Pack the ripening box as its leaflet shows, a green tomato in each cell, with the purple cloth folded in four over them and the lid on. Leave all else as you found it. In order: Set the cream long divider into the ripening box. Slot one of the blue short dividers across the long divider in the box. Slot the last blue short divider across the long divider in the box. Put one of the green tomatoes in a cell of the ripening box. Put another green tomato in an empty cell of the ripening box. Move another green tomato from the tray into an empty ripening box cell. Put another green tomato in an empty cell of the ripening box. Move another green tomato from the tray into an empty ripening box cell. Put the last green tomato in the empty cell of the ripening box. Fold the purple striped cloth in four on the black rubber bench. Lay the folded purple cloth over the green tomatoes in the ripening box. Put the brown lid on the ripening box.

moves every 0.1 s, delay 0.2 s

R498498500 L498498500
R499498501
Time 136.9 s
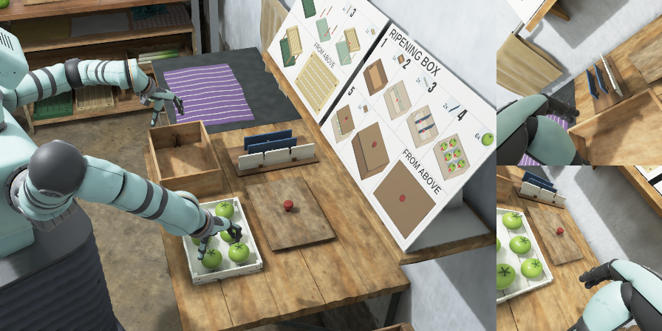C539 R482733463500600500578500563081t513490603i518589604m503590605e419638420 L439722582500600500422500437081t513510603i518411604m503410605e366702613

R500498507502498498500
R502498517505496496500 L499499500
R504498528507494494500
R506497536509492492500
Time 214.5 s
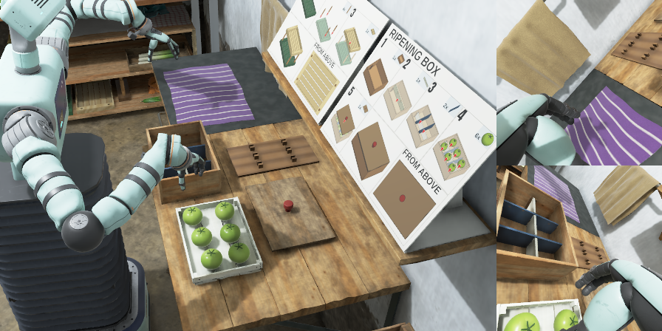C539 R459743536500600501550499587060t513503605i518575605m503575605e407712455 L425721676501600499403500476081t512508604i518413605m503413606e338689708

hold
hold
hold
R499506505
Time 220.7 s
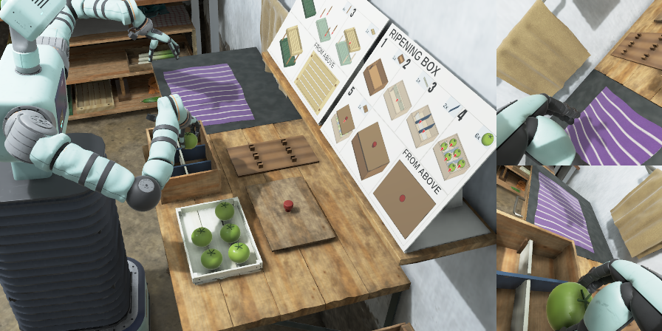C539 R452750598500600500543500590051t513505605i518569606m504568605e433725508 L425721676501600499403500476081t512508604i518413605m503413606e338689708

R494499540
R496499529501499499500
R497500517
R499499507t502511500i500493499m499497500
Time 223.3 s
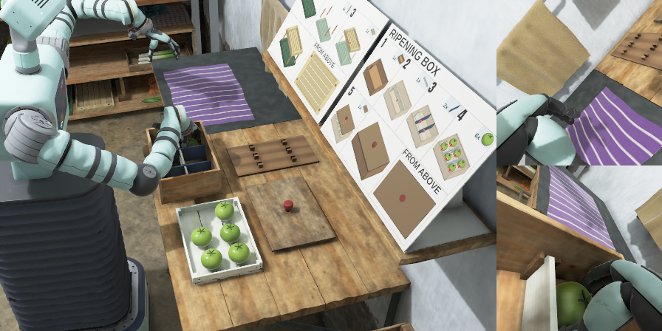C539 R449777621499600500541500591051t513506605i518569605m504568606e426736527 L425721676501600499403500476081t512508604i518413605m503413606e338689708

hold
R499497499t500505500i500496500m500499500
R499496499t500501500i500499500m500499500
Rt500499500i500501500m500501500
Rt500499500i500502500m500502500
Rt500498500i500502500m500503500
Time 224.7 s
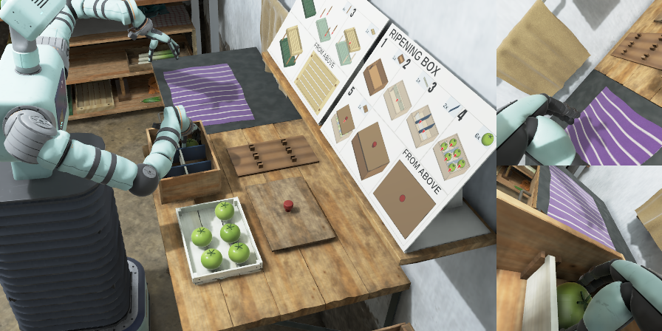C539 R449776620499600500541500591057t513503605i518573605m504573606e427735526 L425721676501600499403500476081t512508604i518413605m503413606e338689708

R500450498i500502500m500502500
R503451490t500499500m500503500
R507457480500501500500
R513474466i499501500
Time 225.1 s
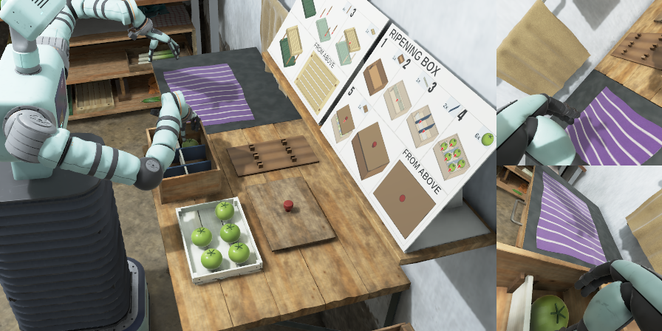C539 R450758620500600500541500591057t513504605i518574605m504574606e432726525 L425721676501600499403500476081t512508604i518413605m503413606e338689708

R517492455500501500500
R519501450499502500500
R519503449499502500500
R519503449500502500500e492504460
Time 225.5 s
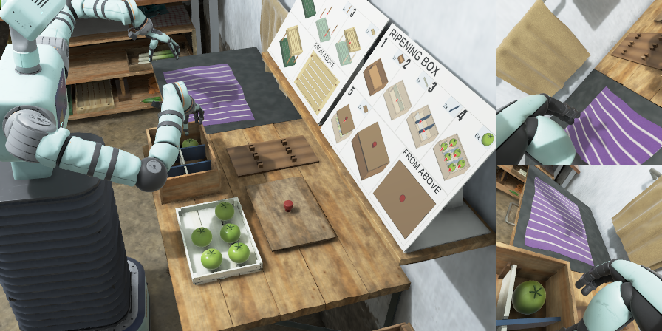C539 R456749604500600500543500590059t513504605i518576605m504576606e434723510 L425721676501600499403500476081t512508604i518413605m503413606e338689708

R519503450e489504462
R519503450499501500500t499499500e489501463
R519503450499502500500
R519503450500502500500
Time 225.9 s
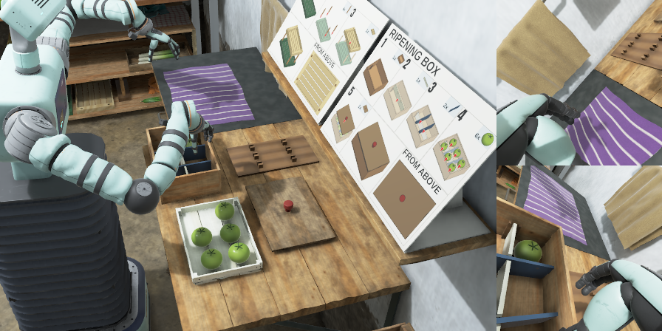C539 R465751582500600500545500589059t513504605i517576605m504576606e429724492 L425721676501600499403500476081t512508604i518413605m503413606e338689708

R519503450500502500500
R519505450
R519508451499502500500
R516514457
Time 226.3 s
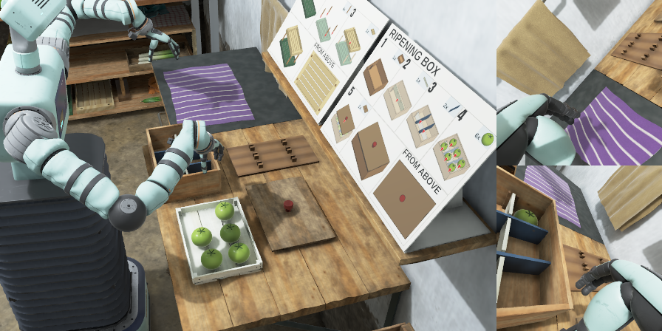C539 R473753560500600500548500588060t512503605i517576605m504576606e423723477 L425721676501600499403500476081t512508604i518413605m503413606e338689708

R513518465
R509517476
R505512486
R501506494
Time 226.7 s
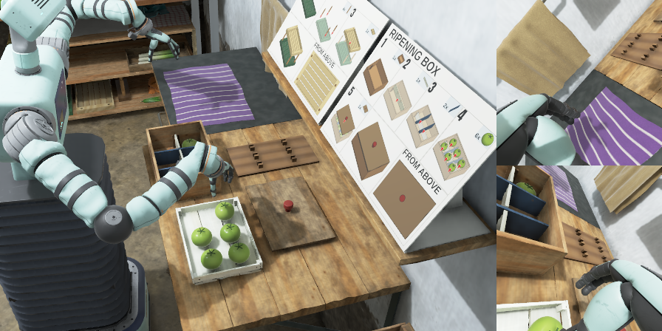C539 R480760543500600500549500587060t512503605i517576605m504576606e418724471 L425721676501600499403500476081t512508604i518413605m503413606e338689708

hold
hold
hold
hold
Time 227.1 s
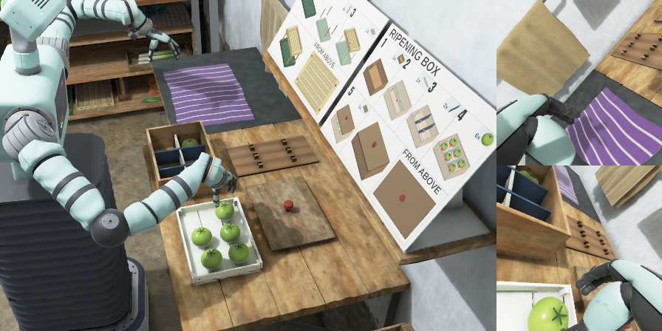C539 R481763540500600499549500587060t512503605i517576605m504576606e417725471 L425721676501600499403500476081t512508604i518413605m503413606e338689708

hold
R499498500
R499498501
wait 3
R502508498501500500500t500496500i500504500m500505500
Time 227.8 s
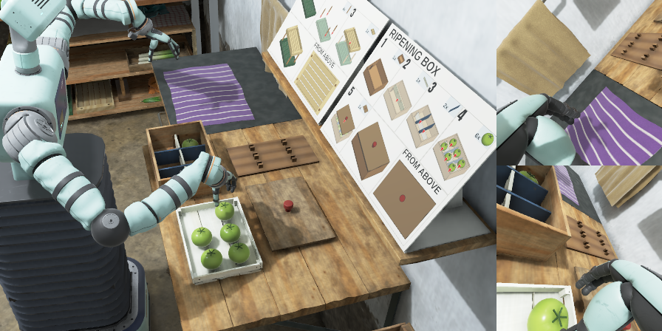C539 R481763541500600499549501587060t512503605i517576605m504576606e418725471 L425721676501600499403500476081t512508604i518413605m503413606e338689708

R504518497
R502524498e495516508
R500526499
R499521499i500501500
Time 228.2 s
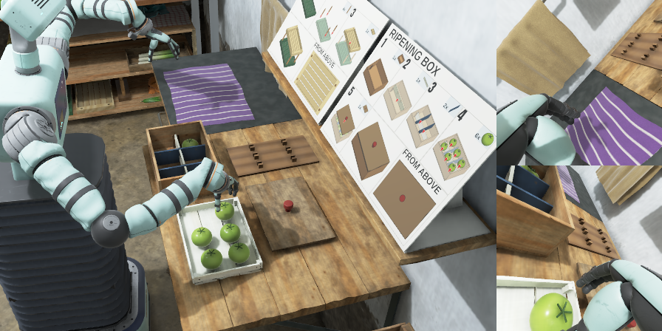C539 R482770540500600500549500587068t512499605i518579605m504580606e416729473 L425721676501600499403500476081t512508604i518413605m503413606e338689708

R499514499
R499506500
R499501500
hold
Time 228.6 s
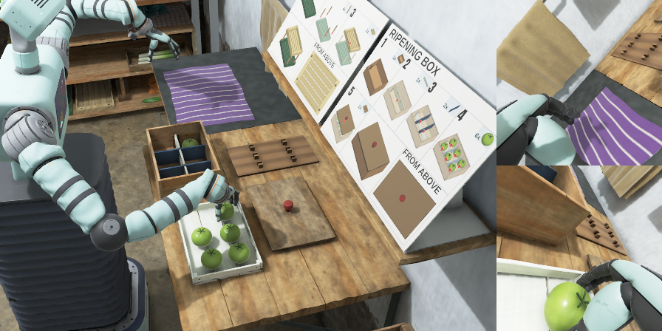C539 R483777540500600500549500587069t512499605i518580605m504580606e415733475 L425721676501600499403500476081t512508604i518413605m503413606e338689708

hold
Rt500501500i500497500m500498500
Rt500503500i500495500m500496500
Ri500495500
Rt500503500i500495500m500496500
Rt500503500i500495500m500496500
Rt500503500i500495500m500495500
Rt500503500i500495500m500495500
Rt500498500i501500500m500495500
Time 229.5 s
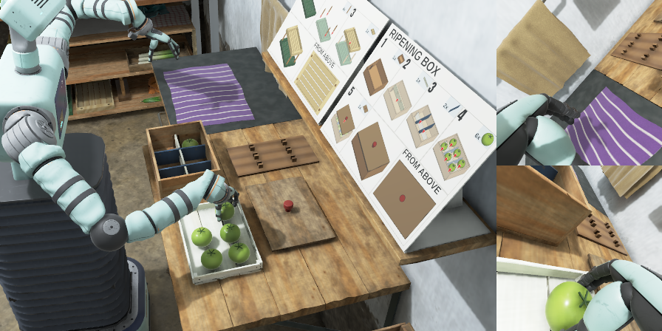C539 R482777540500600500549500587058t513503605i517572605m504574606e415733475 L425721676501600499403500476081t512508604i518413605m503413606e338689708

Ri500501500m500495500
Rm500495500
Rt500499500i500499500m500499500
Rt500504500i500497500m500499499
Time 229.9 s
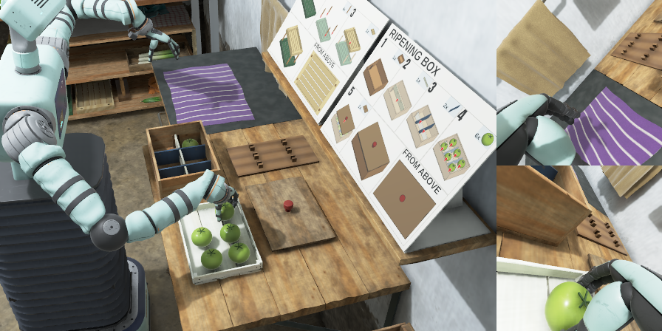C539 R482777540500600500549500587057t512501605i518572605m504568606e415733475 L425721676501600499403500476081t512508604i518413605m503413606e338689708

Rt500509500i500494500m500498499
Rt501512500i500493500m500497499
Rt501510500m500496499
Rt501510500i500492499m500494499
Rt500510500
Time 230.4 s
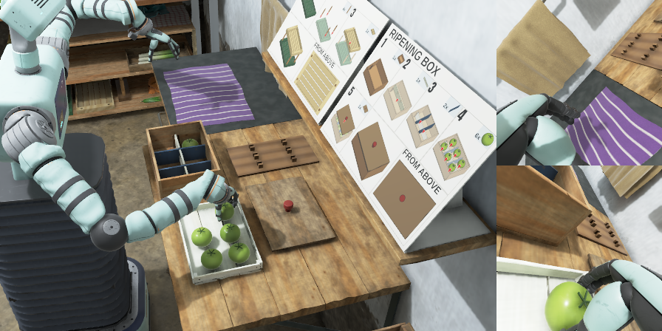C539 R483777540500600500549500587053t513504605i518570605m504568605e415733475 L425721676501600499403500476081t512508604i518413605m503413606e338689708

Rm500494499
Rt500511500
R499496499
R499486499
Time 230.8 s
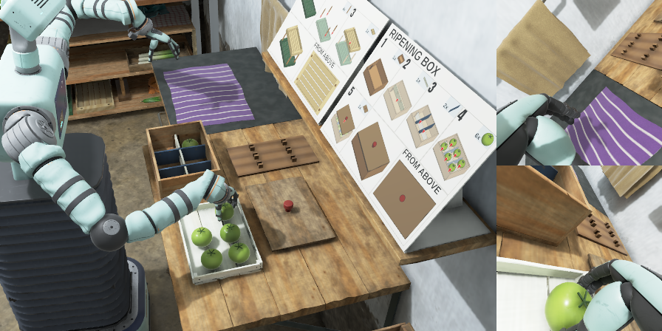C539 R483777540500600500549500587051t513504605i518568605m504566605e415733475 L425721676501600499403500476081t512508604i518413605m503413606e338689708

R499473500
R499459500
R498449501
R492449510
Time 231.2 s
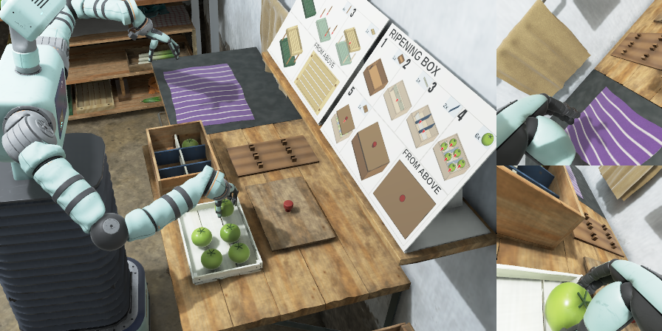C539 R482770540500600500549500587050t512504605i518568605m504566605e417728472 L425721676501600499403500476081t512508604i518413605m503413606e338689708

R484456520
R476472531500499500500
R470488539500498500500
R467496542501498500500
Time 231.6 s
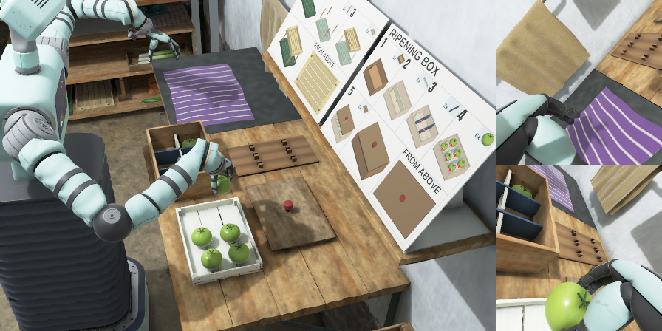C539 R478750546500600500549500587050t512504605i518568605m504566605e421719472 L425721676501600499403500476081t512508604i518413605m503413606e338689708

R466499543e509510521
R467500543500499500500e511511525
R467500543500498500500
R466500543
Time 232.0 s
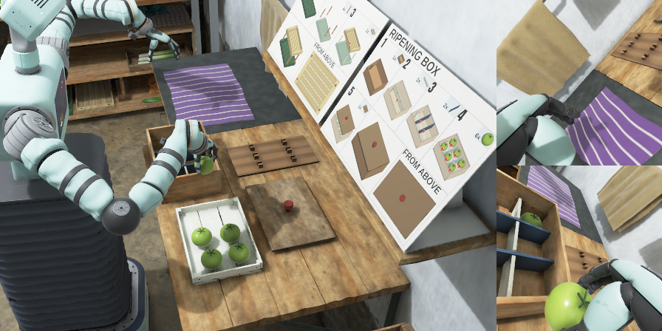C539 R464749565501600500547500588050t512504605i518568605m504566605e425722480 L425721676501600499403500476081t512508604i518413605m503413606e338689708

R466499543501498500500
R466499543501498501500
R466500543500498501500
R467500542e505507543
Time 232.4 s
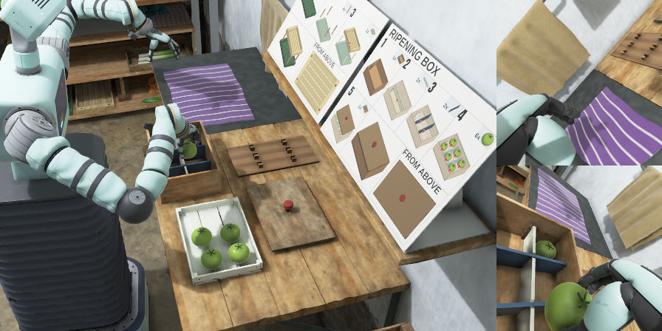C539 R449750585501600500545500590050t512504605i518568605m504566605e431725495 L425721676501600499403500476081t512508604i518413605m503413606e338689708

R467500542501499500500
R469499539501498500500
R473499534
R480499525
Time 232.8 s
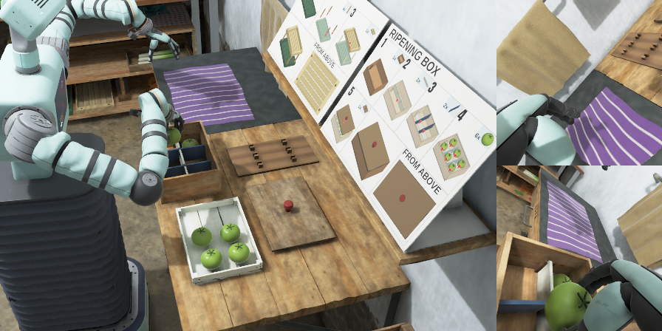C539 R435750604500600500543500590050t512504605i518568605m504566605e433726514 L425721676501600499403500476081t512508604i518413605m503413606e338689708

R487499515
R493498506
R497498500
hold
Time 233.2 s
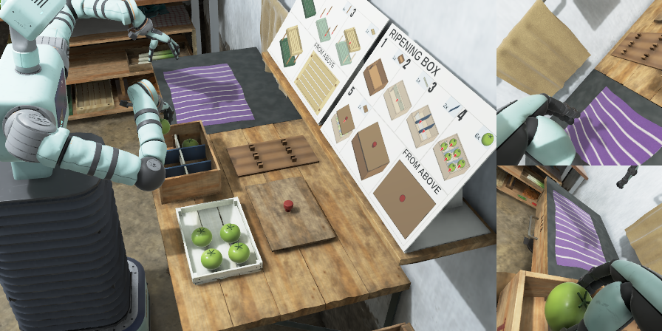C539 R428751614500600500542500591050t512504605i518568605m504566605e432726523 L425721676501600499403500476081t512508604i518413605m503413606e338689708

R499498499
R499500499
R499509499500499500500
R500520499
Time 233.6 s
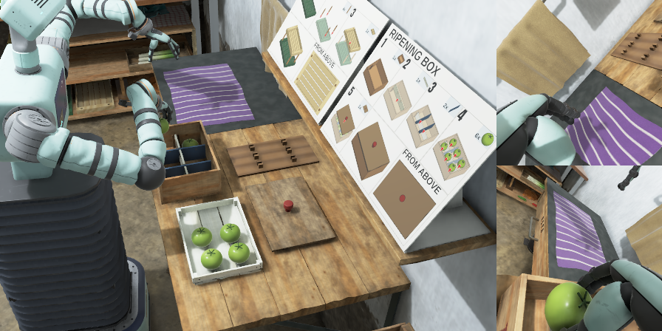C539 R427751615500600500542500591050t512504605i518568605m504566605e432727523 L425721676501600499403500476081t512508604i518413605m503413606e338689708

R500531499
R500538498m500497500
R499537498
R499533499
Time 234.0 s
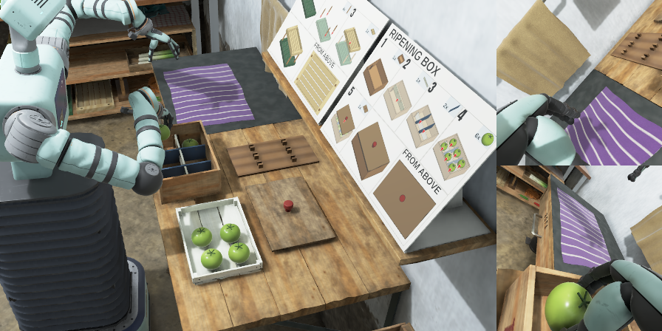C539 R428762615500600500541500591050t512504605i518568605m504566605e428734521 L425721676501600499403500476081t512508604i518413605m503413606e338689708

R499525499
R499516499
R499506499
hold
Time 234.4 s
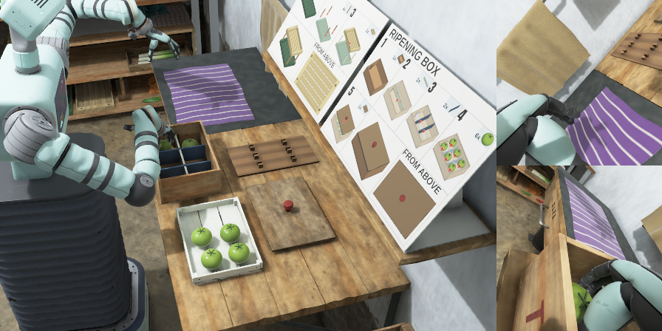C539 R428776615500600500541500591050t512504605i518568605m504567605e424740519 L425721676501600499403500476081t512508604i518413605m503413606e338689708

hold
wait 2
R500498498
hold
hold
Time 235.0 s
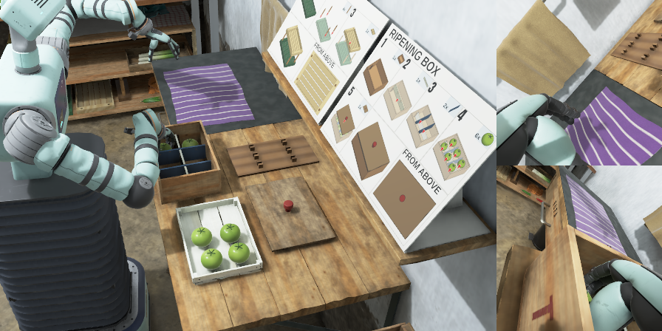C539 R428777614500600500541500591050t512504605i518568605m504567605e424740519 L425721676501600499403500476081t512508604i518413605m503413606e338689708

hold
Rt500505500i500497500m500498500
R499497499t501500500i500499500m500499500
Rt500499500i500501500m500501500
Rt500499500i500502500m500502500
Rt500499500i500503500m500503500
Rt500498500i500503500m500503500
